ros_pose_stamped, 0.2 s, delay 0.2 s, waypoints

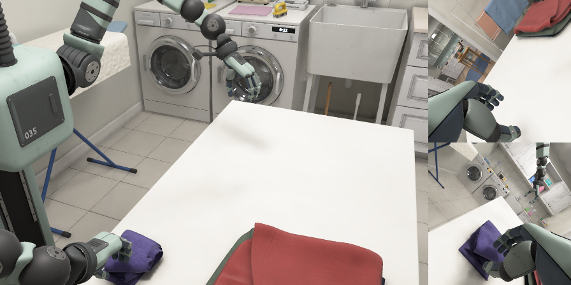R 433 -186 55, -1 29 -96, 1 96 29, 26, tips 13 20 105, 18 59 105, 3 59 105, -10 60 102. L 497 370 196, 0 1 -100, -99 16 0, 49, tips 12 -8 105, 18 -70 106, 3 -70 105, -11 -71 102. Base. Camera 825 -594 640, -34 79 -51, 92 39 -1
right_pose: {position: {x: 0.4329, y: -0.1859, z: 0.0554}, orientation: {x: -0.006, y: -0.989, z: -0.147, w: 0.004}}
right_gripper: {position: 0.0265}
right_thumb: {thumb_x: 0.0127, thumb_y: 0.0200, thumb_z: 0.1046}
right_index: {index_x: 0.0177, index_y: 0.0590, index_z: 0.1050}
right_middle: {middle_x: 0.0031, middle_y: 0.0591, middle_z: 0.1055}
right_ring: {ring_x: -0.0105, ring_y: 0.0595, ring_z: 0.1021}
left_pose: {position: {x: 0.4968, y: 0.3698, z: 0.1957}, orientation: {x: -0.647, y: 0.762, z: 0.003, w: 0.003}}
left_gripper: {position: 0.0495}
left_thumb: {thumb_x: 0.0125, thumb_y: -0.0083, thumb_z: 0.1046}
left_index: {index_x: 0.0177, index_y: -0.0704, index_z: 0.1055}
left_middle: {middle_x: 0.0030, middle_y: -0.0704, middle_z: 0.1054}
left_ring: {ring_x: -0.0107, ring_y: -0.0708, ring_z: 0.1021}
base: {forward: 0.0000, left: 0.0000, turn_left: 0.000}

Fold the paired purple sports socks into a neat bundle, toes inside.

right_pose: {position: {x: 0.4330, y: -0.1979, z: 0.0576}, orientation: {x: -0.015, y: -0.995, z: -0.102, w: 0.001}}
right_gripper: {position: 0.0303}
right_thumb: {thumb_x: 0.0127, thumb_y: 0.0180, thumb_z: 0.1046}
right_index: {index_x: 0.0177, index_y: 0.0613, index_z: 0.1051}
right_middle: {middle_x: 0.0031, middle_y: 0.0611, middle_z: 0.1055}
right_ring: {ring_x: -0.0105, ring_y: 0.0618, ring_z: 0.1021}
left_pose: {position: {x: 0.4965, y: 0.3704, z: 0.1953}, orientation: {x: -0.647, y: 0.762, z: 0.002, w: 0.002}}
left_gripper: {position: 0.0490}
left_thumb: {thumb_x: 0.0126, thumb_y: -0.0081, thumb_z: 0.1045}
left_index: {index_x: 0.0177, index_y: -0.0702, index_z: 0.1055}
left_middle: {middle_x: 0.0030, middle_y: -0.0706, middle_z: 0.1054}
left_ring: {ring_x: -0.0106, ring_y: -0.0697, ring_z: 0.1021}
base: {forward: -0.0002, left: -0.0002, turn_left: 0.000}
